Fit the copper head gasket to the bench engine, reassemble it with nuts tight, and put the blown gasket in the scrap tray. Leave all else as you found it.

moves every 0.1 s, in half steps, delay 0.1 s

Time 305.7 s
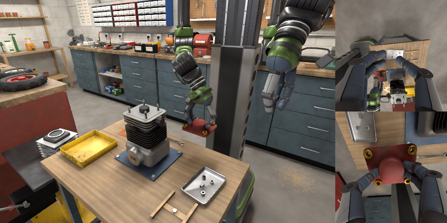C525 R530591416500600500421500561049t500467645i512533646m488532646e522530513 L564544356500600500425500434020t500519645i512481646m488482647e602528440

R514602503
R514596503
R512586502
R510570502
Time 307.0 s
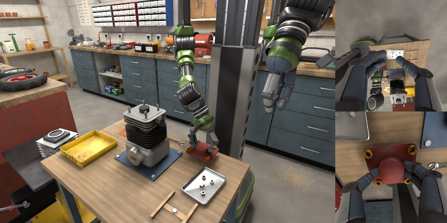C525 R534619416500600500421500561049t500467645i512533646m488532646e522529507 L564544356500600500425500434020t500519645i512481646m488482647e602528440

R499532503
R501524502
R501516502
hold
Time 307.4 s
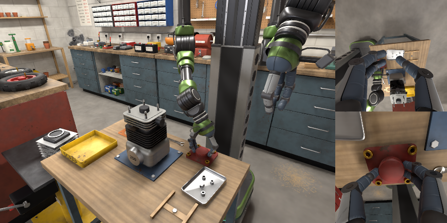C525 R534624416500600499420501560049t500467645i512533646m488532646e522528504 L564545356500600500425500434020t500519645i512481646m488482647e602528440

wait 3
R499500503t500507499i500495499m500495499
Rt500499500i500499500m500499500
Rt500498500i500502500m500501500
Rt500498500i500503500m500503500
Rt500497500i500504500m500504500
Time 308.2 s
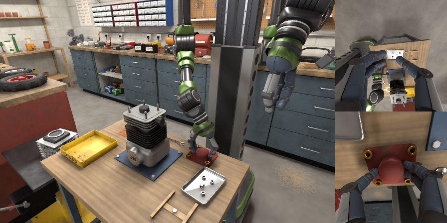C525 R534625416500600499420500560053t500464645i512534646m488533646e522527503 L564544356500600500425500434020t500519645i512481646m488482647e602528440

Rt500492500i500508500m500508500
Rm500508500
Rm500507500
hold
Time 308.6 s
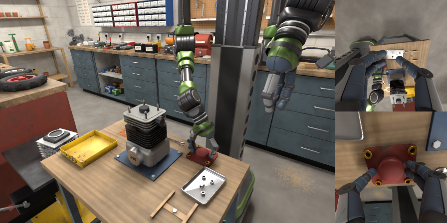C525 R534625416500600499420501560067t500457645i512541646m488541646e522527503 L564545356500600500425500434020t500519645i512481646m488482647e602528440

Rm500501500
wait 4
R501488502
R501468502
R501450502
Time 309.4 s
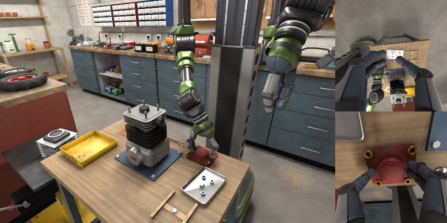C525 R534625416500600499420501560069t500456645i512542646m488543646e522528503 L564544356500600500425500434020t500519645i512481646m488482647e602528440

R500442504
R499450503
R500468504
hold
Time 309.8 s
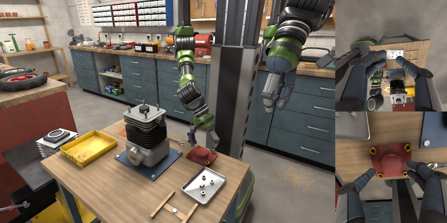C525 R534616417500600499420501560069t500456645i512542646m488543646e522529508 L564544356500600500425500434020t500519645i512481646m488482647e602528440

hold
hold
R487476505500504500500 Lt500504500i500496500m500496500
R473452513500508500500 Lt500513500i500488500m500487500
R455422521500512500500 Lt500517500i500483500m500483500
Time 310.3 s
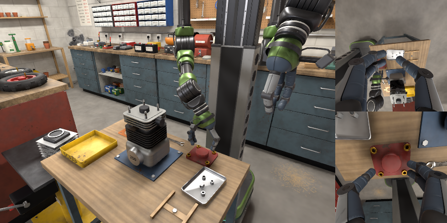C525 R534615417500600499420501560069t500456645i512542646m488543646e522529509 L564545356500600500425500434022t500520645i512481646m488481647e602528440

R444402528500516500500 L497498508
R436388529500518500500 L480502519500508500500
R434384530500518500500 L456506536500520500500
R433382530500518500500 L430512555500532500500
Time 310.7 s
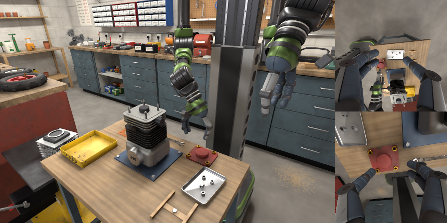C525 R526601420500600499425501566069t500456645i512542646m488543646e521531517 L563545356500600500424500435054t500536645i512465647m488465647e602528441

R433384530501518502500 L408516571500542500500
R433382530501520502500 L397518580500546500500
R433384530501520502500 L391518582500548500500
R433382530502520499500 L391520582501550502500
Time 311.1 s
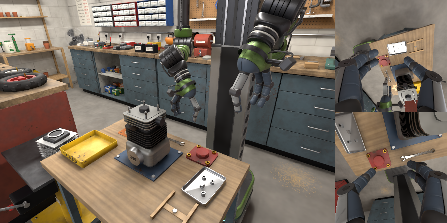C525 R515582424500600498432501574069t500456645i512542646m488543646e521531523 L550547366501600499413500451055t500537645i512464646m488464647e600529444

R433384530502518499500 L392520584501550502500
R429386532502520499500 L392520584501550502500
R423392534501522502500 L392520584501550502500
R414402538501524502500 L392520584501550502500
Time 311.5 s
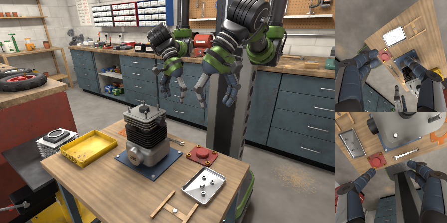C525 R503563429500600499441501581069t500456645i512542646m488543646e520531522 L532551379501600499403500477056t500537645i512464646m488464647e597529446

R403416543501528502500 L391518582500550500500
R392434547502530499500 L392518584500548500500
R385450551502532499500 L392518584500548500500
R379468553502534499500 L392520584501548502500
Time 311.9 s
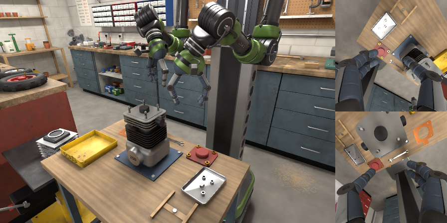C525 R488548435500600499454501589069t500456645i512542646m488543646e517531520 L514554392501600499400501506056t500537645i512464646m488464647e591528446

R377482554501534502500 L391520582501550502500
R375492554501536502500 L393520582501550502500
R376498556501536502500 L393518582501550502500
R375498554501536502500 L396518583501548502500
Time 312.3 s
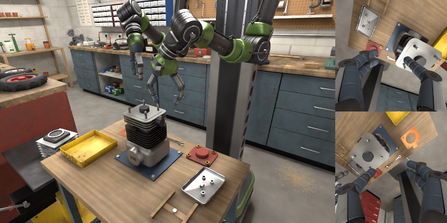C525 R468544443500600499472501596069t500456645i512542646m488543646e512530518 L496558405501600499406501533056t500537645i512464646m488464647e582525445

R375498554501536502500 L401522578503546501500
R377500554502534499500 L422534563501538502500
R383498551500534500500 L449546543501526502500
R401498544501528502500 L475552523
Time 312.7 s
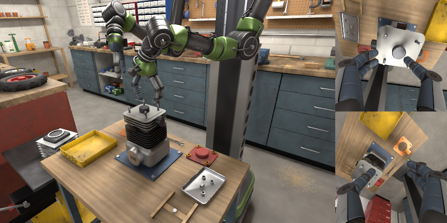C525 R447544451500600499492501600069t500456645i512542646m488543646e505529517 L479561417501600500417501556056t500537645i512464646m488464647e570520444

R423498534501522502500 L491548510
R455498521501514502500 L501540502
L504532500
L504522500500500500500
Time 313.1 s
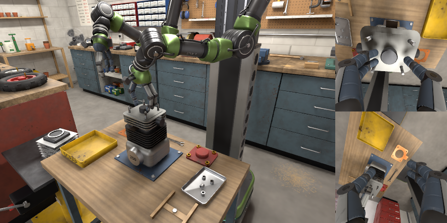C525 R432545457501600500505500600069t500456645i512542646m488543646e499527516 L475570420500600500421500561056t500537645i512464646m488464647e568519445

hold
hold
hold
hold
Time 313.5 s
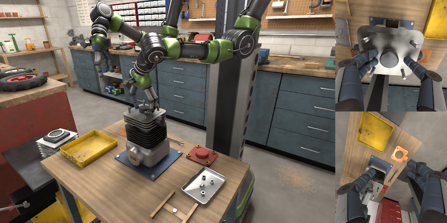C525 R431544458500600500507500600069t500456645i512542646m488543646e499527516 L475572420500600500421500561056t500537645i512464646m488464647e568519445

hold
R504498498
R506496498
hold
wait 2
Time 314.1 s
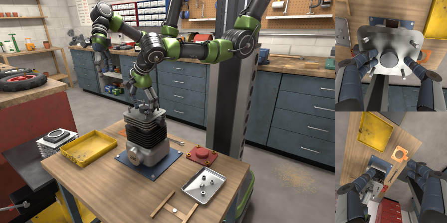C525 R431544457500600500507500600069t500456645i512542646m488543646e499527516 L475572420500600500421500561056t500537645i512464646m488464647e568519445

Lt500501500
hold
Lt500496500i500504500m500504500
L506500498t500495500i500505500m500505500
L505500496i500505500
Lt500495500i500505500m500505500
Lt500495500i500505500m500505500
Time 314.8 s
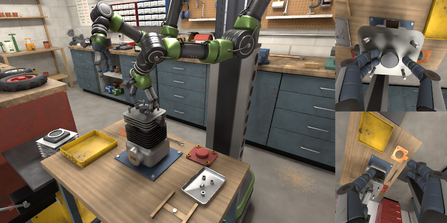C525 R431544458500600500507500600069t500456645i512542646m488543646e499527516 L475572420500600500421500561048t500533645i512469647m488467647e568519445

Lt500495500i500505500m500505500
Lt500495500i500505500m500505500
Lt500495500i500505500m500505500
L504500500t500495500i500501500m500505500
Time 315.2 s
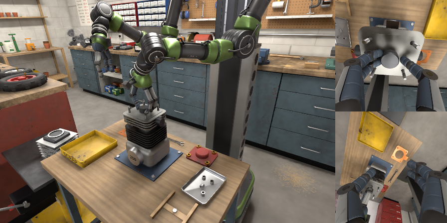C525 R431544458500600500507500600069t500456645i512542646m488543646e499527516 L475572419500600500421500561038t500528645i512474647m488472647e568519445

Lt500495500i500499500m500499500
Lt500496499i500504499m500503499
Lt500488496i500512497m500510497
Lt500480492i500518495m500518495
Lt500478491i500519494m500519494
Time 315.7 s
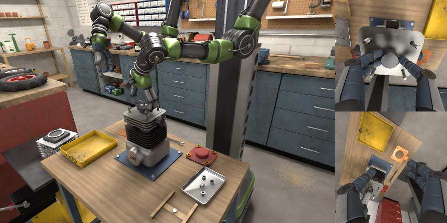C525 R431544458500600500507500600069t500456645i512542646m488543646e499527516 L475572419500600500421500561032t500524645i512475646m488474646e568519445

Lt500478491i500519494m500519494
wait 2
L504496498
L504492498
L502490499
L502488499
R504498500 L502486499
L502484499
